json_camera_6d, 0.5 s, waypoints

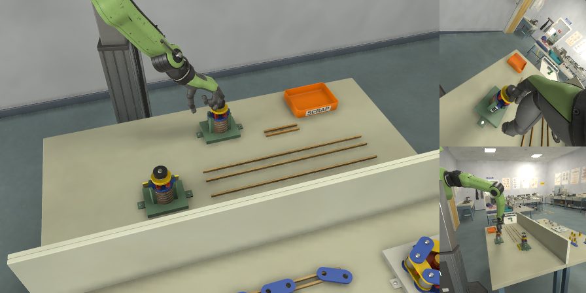R -48 -122 1247, 0 76 65, 93 -24 28, 48, tips 15 14 125, 23 73 124, 6 79 125, -10 40 66. Base. Camera 1749, -1 -69 -72
{"arm": {"position": [-0.048, -0.122, 1.247], "rotation": [-0.367, -0.607, 0.705, 0.930, -0.242, 0.276], "gripper": 0.048, "thumb": [0.015, 0.014, 0.125], "index": [0.023, 0.073, 0.124], "middle": [0.006, 0.079, 0.125], "ring": [-0.010, 0.040, 0.066]}, "base": [0.000, 0.000, 0.000]}

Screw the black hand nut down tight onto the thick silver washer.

{"arm": {"position": [-0.064, -0.147, 1.270], "rotation": [-0.376, -0.613, 0.695, 0.927, -0.243, 0.287], "gripper": 0.050, "thumb": [0.015, 0.014, 0.125], "index": [0.024, 0.080, 0.126], "middle": [0.006, 0.080, 0.125], "ring": [-0.010, 0.041, 0.065]}, "base": [0.000, 0.000, 0.000]}
